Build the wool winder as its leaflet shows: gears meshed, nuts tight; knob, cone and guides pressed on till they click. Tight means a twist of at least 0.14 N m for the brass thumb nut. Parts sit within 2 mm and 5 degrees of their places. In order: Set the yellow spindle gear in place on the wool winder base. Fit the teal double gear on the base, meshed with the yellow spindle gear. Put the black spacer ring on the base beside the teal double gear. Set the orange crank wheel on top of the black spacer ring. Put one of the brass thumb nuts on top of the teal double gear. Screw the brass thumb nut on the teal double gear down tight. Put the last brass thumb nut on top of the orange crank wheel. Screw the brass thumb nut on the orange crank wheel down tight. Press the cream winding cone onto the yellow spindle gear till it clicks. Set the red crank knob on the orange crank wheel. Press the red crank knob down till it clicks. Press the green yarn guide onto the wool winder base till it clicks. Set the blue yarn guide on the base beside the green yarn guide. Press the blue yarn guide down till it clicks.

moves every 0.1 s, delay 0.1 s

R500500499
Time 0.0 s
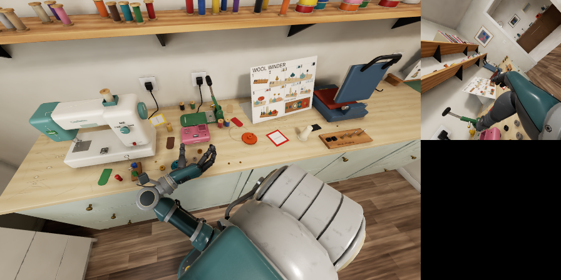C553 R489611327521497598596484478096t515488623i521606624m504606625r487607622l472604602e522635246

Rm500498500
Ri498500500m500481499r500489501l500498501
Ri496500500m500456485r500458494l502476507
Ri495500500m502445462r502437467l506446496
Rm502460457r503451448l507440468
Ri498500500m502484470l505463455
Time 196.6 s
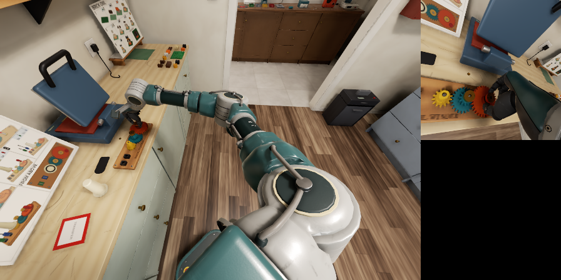C553 R416626370501600500406501533015t516526624i516568626m507545563r490542556l478541551e518578341

R499499500500458501500
R500499500500456500500i500500499
R500499499500458500500t499500501i499502501m499499511r500498510l501498508
R500500497500470500500t499503501i499503501
R500499497500485501500
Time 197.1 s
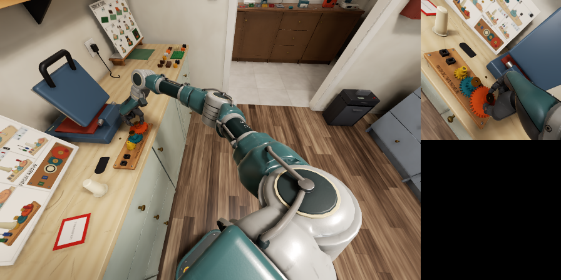C553 R416626371500600499408500461015t515526624i515569625m506543569r490540562l479540556e503576337

R501499498501497500500i500501500l500500502
R501499499501506500500t501505499i501493499r500501500
R500500499500522499500t501512497i502486497m500500498r500501498l500500498e522503506
R500499499500536500500t502518494i503481494m500500497r500500497
R500499498500542500500t502516495i502486496m500500497r500500497l501500497
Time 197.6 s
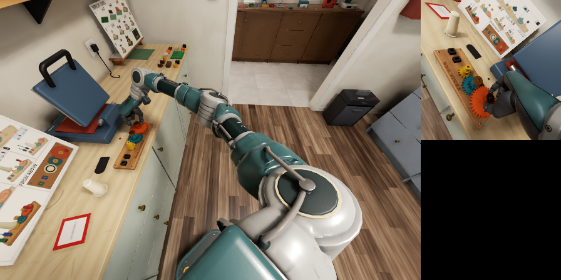C553 R416626371501600500404501474009t515530624i516565625m506544572r490541565l479539558e511577339

R500499498500543501500i501486496m500500497r500500497
R500498498500543501500t503516494i502483494m500500497r500500497l501501498e515503502
R500498498500543501500m500500497r500500497l500500498
R500499498499543500500i502483494m500500497r500500497l500500498
R500498499499545500500m500500497l500500498
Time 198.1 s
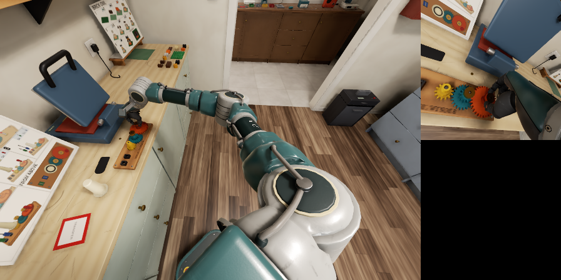C553 R416627371500600500413500549007t515532623i517565625m506544568r490540560l479540555e518578340

R500498499500550500500t503515495m500500497r500501497l500501498
R500499499500555500500
R501499499500557500500t501513496i502485495m500501498l500501498e455501487
R501499498500558499500t501515495i502483494r500501499
R501499498499558499500l500501499
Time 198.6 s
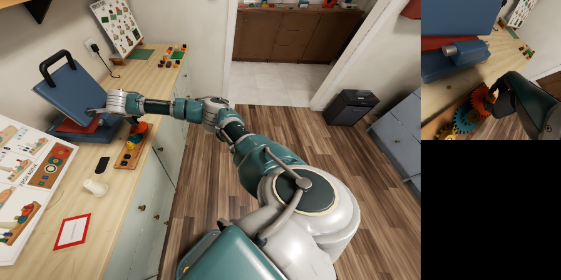C553 R416626371499600500488500599008t516532623i516565625m506544564r490541557l478541552e500580335

R501499498499555499500r499501499
R501499497500545499500r499501499
R501499497500535499500
R501499497499530499500
R501499497499526499500e461474472
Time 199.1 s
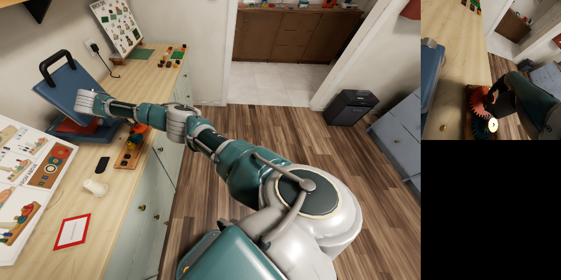C553 R416626371499600501565500576008t516531624i515564624m506545563r490542556l478542551e477575321

R501499496499515499500
R501499497500505500500
hold
Rt501515495i503485495r500501500
Rt500509498i501491498
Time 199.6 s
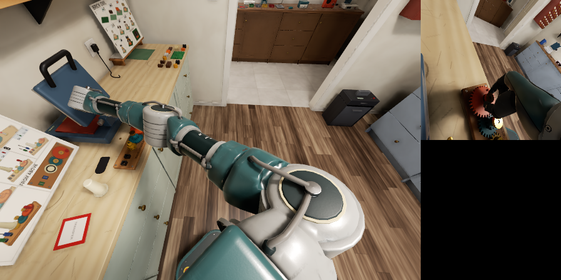C553 R416626371500600501578500562008t516531623i516564624m506545563r490543556l478542551e471571317

Rt500502500i500498500r500500499
R501499497t500499500i499500500r500499500
R501499497500497500500t500499500i500501500
R501499498500491500500t500498500i500501500e512503511
R501499499500480500500
R501499499500470500500i500500499
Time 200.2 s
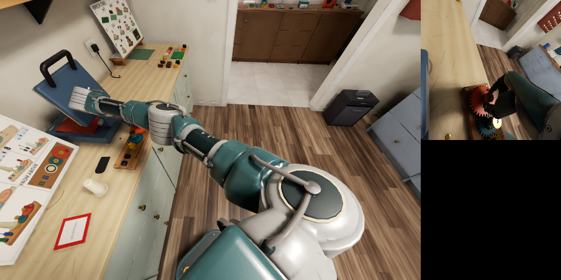C553 R416626371500600500568500573012t516529624i515568625m506545563r490542556l478542551e477573323

R502500498500464500500
R501499498500457500500e546507527
R500499498500449500500
R500499498500445500500t500498500m500499503r500499502l500499501
R501499499500444501500t500497500i500500501m500499505r500498503l500500503
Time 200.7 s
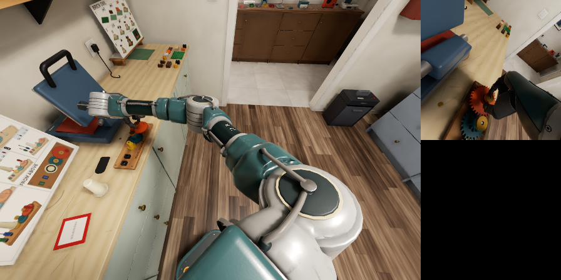C553 R416627371501600500492500600013t516528624i515568624m506544564r490542557l478541551e501577336

R500498499500444501500r500500502
R500499499500445501500r500500502l500500502
R499499499500449501500m500500502r500500502
R499498499500454501500
R499498499500457501500r500500502l501499501
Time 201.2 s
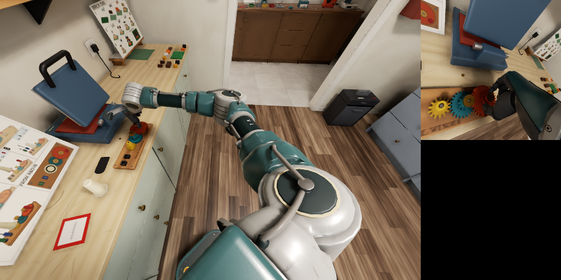C553 R416627370501600500414501552015t515526624i515569625m506543569r490540560l478541554e517576341

R500498501500459501500
R500499501500460501500t500499500m500500502r500500502l500500502
R499499500500459501500i500501500r500500502l500500502
R500499499500457500500m500500502r500500502
R499499498500459500500t500502500i500497500m500500504r500500503l501498503
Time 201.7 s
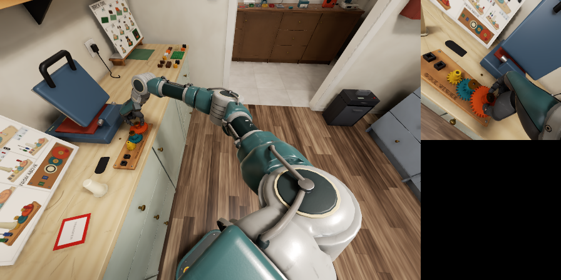C553 R416627371500600500402500479016t515525624i515569625m506543571r490540563l478540557e510576339

R499499498500472500500t500504500i500495500l501499503
R500500497500486500500r500500502
R502499498501498500500t499500500i500495500
R501499499501508500500t500502499i500497499
R501499500500523500500t500508498i501492497m500500498r500500498l500500498e525502508
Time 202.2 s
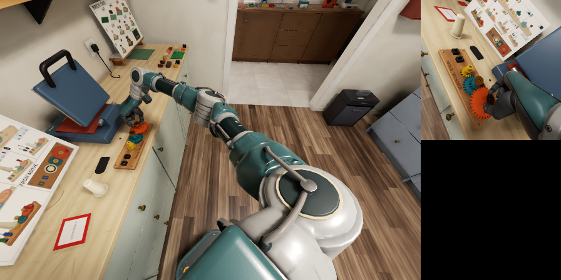C553 R416626371500600500409500458011t515527624i515564625m506543574r490540566l479539560e504575338

R501499499500537500500t501516496i502485495m500500497r500500497
R501499498500542500500t502518495i503484494m500500497r500500497l501500497
R500499498500542501500i503482494m500500497r500500497
R500499499500541501500m500500497r500500497l501501498e514501502
R500499498500542500500m500500497r500500497l500500498
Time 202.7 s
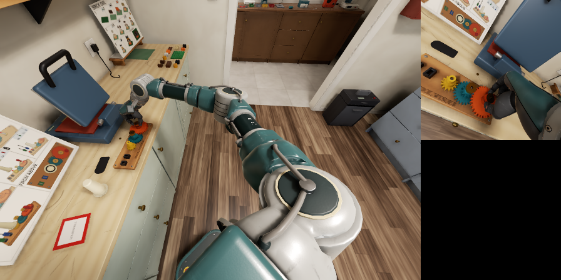C553 R416626371500600500404500527008t514531623i516563625m507543570r490540562l479540556e518575341

R500499498500543500500i503481493m500500497r500500497l500500498
R501499498500544500500
R501499498500548500500m500500497r500501497l500501498
R501499498500554500500
R500499498500557499500i502481494m500500497l500501498e455503486
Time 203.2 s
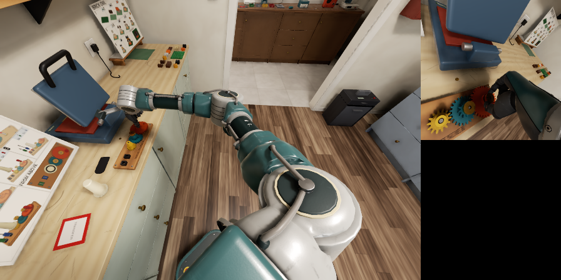C553 R416627371499600499456501590007t515531623i516564625m507543565r490541558l479541553e511577339

R500499498500558499500
R501499498500558499500t502515495m500501498r500501499l500501499
R501499498500556499500
R501499497500547498500e448490471
R501499497500537499500i503482493m500501500r499501499l500500499
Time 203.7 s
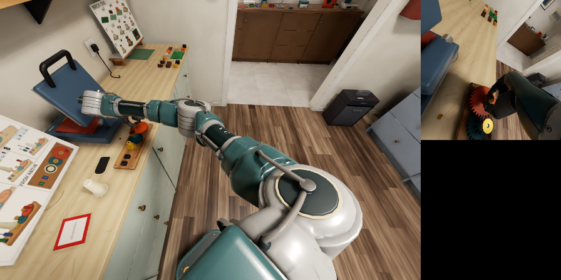C553 R416626371499600500550501587008t516530623i515563625m507544563r490542557l478542551e485576328

R501500497500532499500
R501500496500527499500
R501500496500515499500
R501499496
R501499496500501500500
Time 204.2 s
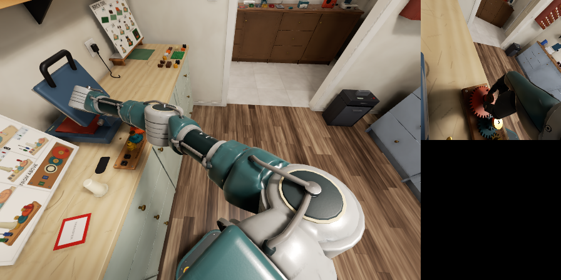C553 R416626372500600500578500563009t516530623i515563625m507545563r490543556l478542551e472571318

hold
hold
Rt500511497i502488496
Rt500503499i500497499e495494498
R500499496499498500500t500499500i500501500
R501499497500493500500t500498500i500501500
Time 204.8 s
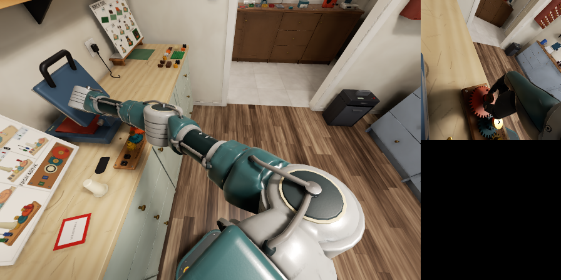C553 R416627371500600500578500563010t516530623i515564625m507545563r490543556l478542551e471570318

R501499497500482500500t500497500i500501500e523507521
R501500498500472500500t500497500
R501500498500467500500
R501499498500460500500
R500499498500452500500
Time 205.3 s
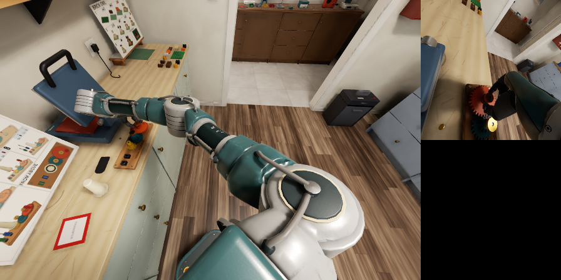C553 R416626371500600500544500590014t516527623i515567625m507545563r490543556l478542551e489574331

R500499498500446500500i501499499
R500499498500444500500
R500498498500444500500
R500499498500445501500e540495512
R500499498500448501500i500498500
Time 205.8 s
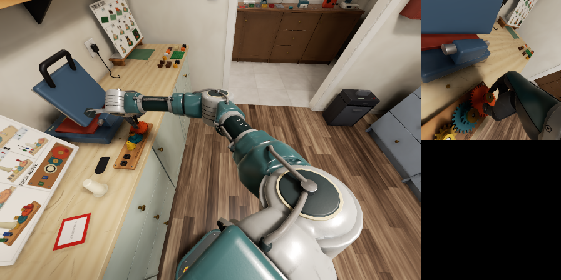C553 R416626371501600500450501586015t516526623i516568625m507545563r490543556l478542551e513574341

R500498499500454501500i500498500
R500498500500458501500i500497500
R500499500500459501500
R500500500500460501500i500497499
R500500499499460500500
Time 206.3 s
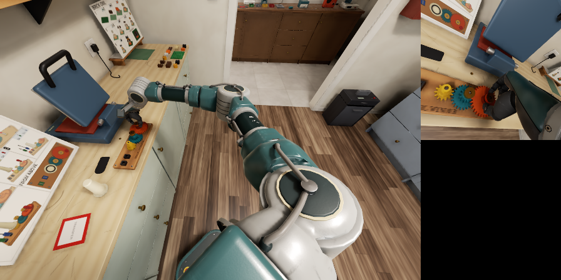C553 R416626371500600501403500522014t516526623i515567625m507545563r490543556l478542551e517573342

R500500499500459500500
R500499499500457500500t499498501i500502501m500499503r500499502l500499502
R500499498500466500500t499502501i500503501m499498512r500498510l501497509
R500499497500480501500
Rt500504500l501499506
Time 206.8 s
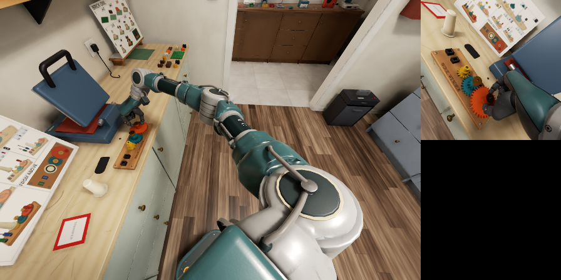C553 R416626371500600499409500457014t515526624i515569625m506543570r490540562l478539556e503574338

R501499499501502500500t500502500i500498500m500501502
R500499499501515499500t500508498i501491498m500501499r500500499l500501499
R500499499500530499500t501514496i502484496m500500497r500500497l501500497e529500509
R500499498500539500500t501518494i502483495m500500497l501500497
R500499498500541501500m500500497r500500497l501501497
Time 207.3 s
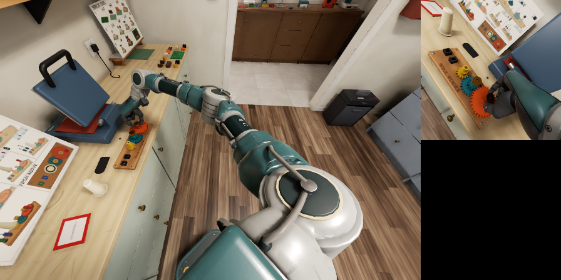C553 R416627371501600500402501482008t515531624i516565625m506543572r490541564l479539558e513573341

R500499498500540501500t502517495i502483495m500500497r500500497l501501497
R500498499500539501500m500500497e510500502
R500499499500541500500m500500497r500501497l500500498
R500499499500542500500m500500497l500500498
R500499499500545500500
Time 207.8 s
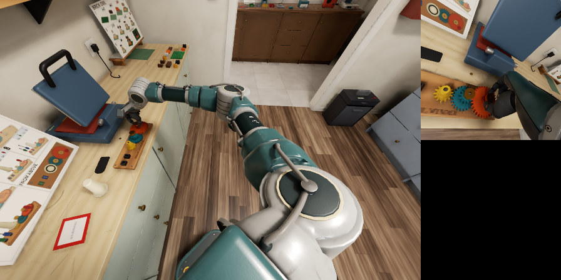C553 R416626371500600500415500552007t515532624i516565625m506544568r490541559l479540554e517573342

R500499499500550500500m500500497r500501497l500501498
R501499499500555500500e464503490
R501499499500557500500
R501499499500558500500i503482494m500501498r500501499l500501499
R501499498499558500500e443499475
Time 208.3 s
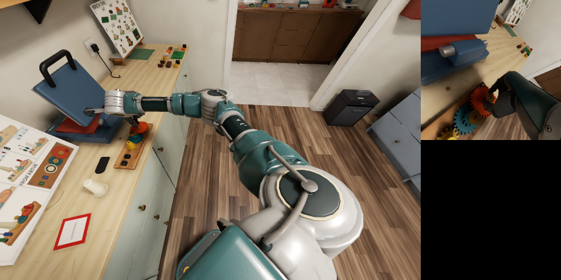C553 R416627371499600500493500600007t516532624i516565625m506544564r490542556l478541551e499575336

R501499498499553499500
R501499498500542499500
R501500497500533499500
R501500497500529499500
R502500497499524499500
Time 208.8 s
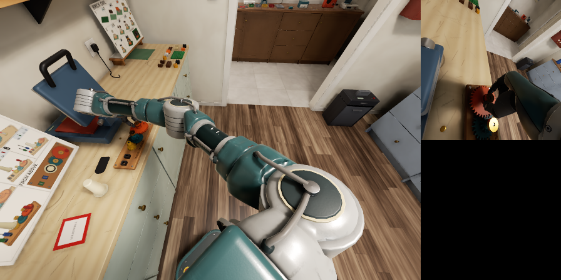C553 R416626371500600500567500574008t517531624i517564625m506545563r490543556l478542551e476572322

R502500497500513500500
hold
hold
Rt500513496i501486496e496495498
Rt500505499i500495499
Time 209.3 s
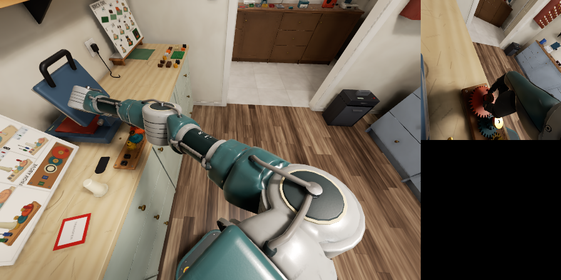C553 R416626371500600501579499562008t517531624i517564625m506545563r490543556l478542551e471569318

R501499497499497500500t499500500i500501500
R501500497499493500500t500499500i500501500
R501500498499482500500t499499500i500501500e523504520
R501500498499471501500t499498500i500502500
R501499498500466501500
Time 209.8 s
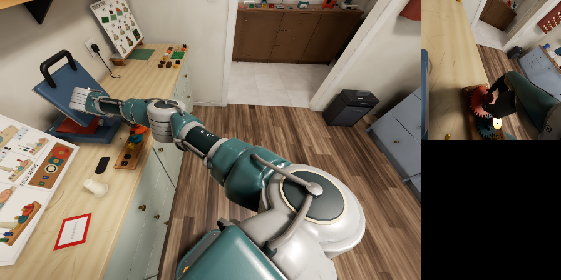C553 R416626371500600500566499575012t517529624i517567625m506545563r490543556l478542551e480571326

R500499498500459500500t500498500m500500501
R500500498500451500500t499497500i499500500m500499505r500498503l500499501
R501500498500446500500i499500500m500499506r500498507l501498505
R501499499500444500500t499498500i499500500m500500506e550497521
R500499499500444500500m500500505
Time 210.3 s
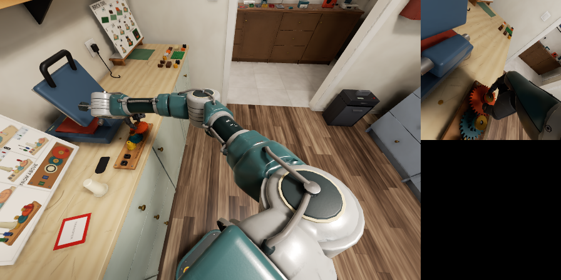C553 R416627371501600500489500599015t516525624i516568625m506543568r490541561l478540554e505572339

R499498498500444501500m500500502r500500502l500500502
R499498498500448501500m500500502r500500502
R499498499500454501500m500500502l500500502
R500499500500459501500e510497502
R500499500500461501500i499500500m500500502r500500501l500500502
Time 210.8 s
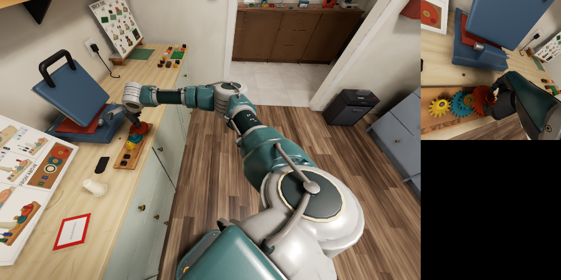C553 R416627370501600500414501551016t516525624i516569625m506543572r490541564l478540557e518570343

R500498501500461501500
R499499500499461501500
R499499499500460501500
R500500499500458500500t499499500r500499501l501499501
R500499498500463500500t499505500i500494500
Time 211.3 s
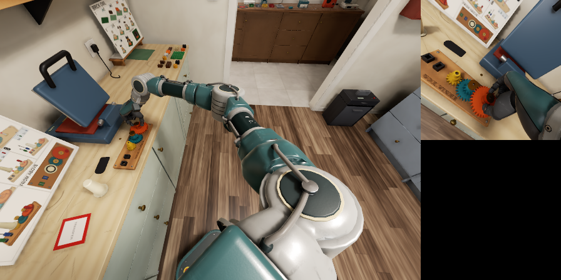C553 R416627371500600500402500482016t516525624i515569626m506543574r490541565l478540559e509573340

R499499497500476501500
Rt500505500i501494500
R502499499501501500500t500502499i500498499
R501499499501512499500t500507498i501493498m500500499r500501498l500501499
R501500499500527499500t501512497i502487496m500500497r500500497l500500497e527501509
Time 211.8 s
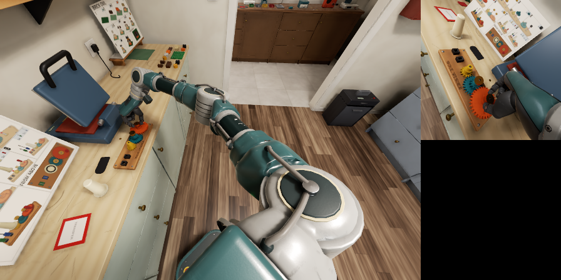C553 R416627371500600500410500457010t515528624i515564626m506543574r490540566l479539560e505573339

R501499499500538500500t501513496i502485495r500500497l501500497
R501498499500540500500t502513496m500500497r500500497l501500497
R500499499500539501500t503514496i502484495m500500497r500500497l501501497
R500499499500539501500t503515495i503481493m500500497r500500497
R501498498500539501500t503517495m500500497r500500497l500500498
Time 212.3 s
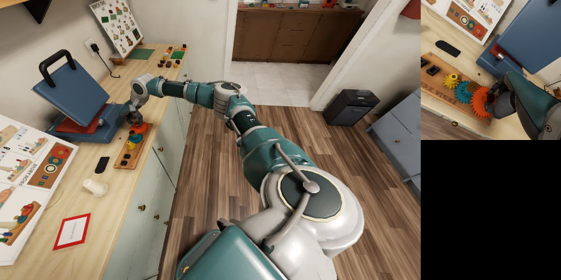C553 R416627371500600499402500521008t514530624i515563625m507544569r490540561l479540555e518570343

R501498498500540500500m500500497r500500497l500500498
R501499498500542499500m500500497l500500498
R501499498500547499500
R501499498500553499500t503515495m500501497r499501498l500501499
R501499499500557499500
